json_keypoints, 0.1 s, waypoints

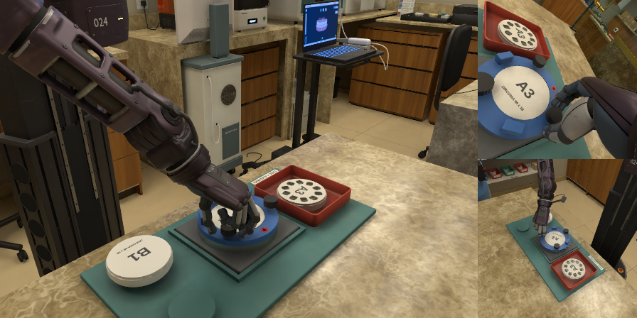R 498 -242 64, -1 -1 -100, 92 38 -1, 33, tips 12 16 104, 20 62 106, 5 62 105, -8 34 55, -18 32 50. Base. Camera 699 -678 427, -34 82 -45, 92 39 0
{"arm": {"points": [498.6, -240.4, 184.2, 473.1, -251.7, 64.6, 522.0, -231.4, 63.9], "thumb": [12.1, 16.3, 104.3], "index": [19.8, 61.9, 105.6], "middle": [4.8, 61.9, 105.1], "ring": [-8.2, 34.2, 55.4], "little": [-18.0, 32.5, 49.8]}, "base": [0.0, 0.0, 0.000]}

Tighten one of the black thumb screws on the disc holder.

{"arm": {"points": [500.2, -241.2, 184.3, 476.0, -253.9, 64.5, 523.7, -230.5, 64.2], "thumb": [12.0, 16.4, 104.3], "index": [19.7, 62.4, 105.6], "middle": [4.9, 61.8, 105.1], "ring": [-8.3, 34.3, 54.9], "little": [-17.9, 32.4, 49.8]}, "base": [-0.1, 0.3, 0.000]}
